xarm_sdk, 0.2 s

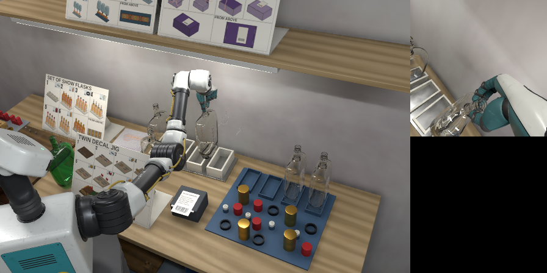R 616 -553 339, -1 0 -100, 94 -33 -1, 16, tips 15 31 124, 24 62 125, 5 62 125, -10 42 56, -22 42 51. Base. Camera -726 -355 1328, 76 -11 -65, -20 -98 -8
arm.set_servo_cartesian([615.5, -553.1, 338.6, -179.7, 0.0, 70.6])
arm.set_gripper_position(144)
arm.move_thumb(15.4, 31.0, 124.1)
arm.move_index(24.2, 62.4, 125.0)
arm.move_middle(5.1, 62.0, 125.3)
arm.move_ring(-9.8, 42.1, 56.1)
arm.move_little(-22.0, 41.6, 50.9)
base.move(0.0, 0.0, 0.0)

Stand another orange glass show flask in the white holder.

arm.set_servo_cartesian([650.1, -512.4, 341.5, -180.0, 0.2, 70.9])
arm.set_gripper_position(14)
arm.move_thumb(18.2, 57.4, 113.3)
arm.move_index(22.0, 50.1, 120.7)
arm.move_middle(5.2, 48.0, 119.0)
arm.move_ring(-9.9, 41.9, 56.0)
arm.move_little(-21.6, 41.3, 51.2)
base.move(0.1, 0.1, 0.0)
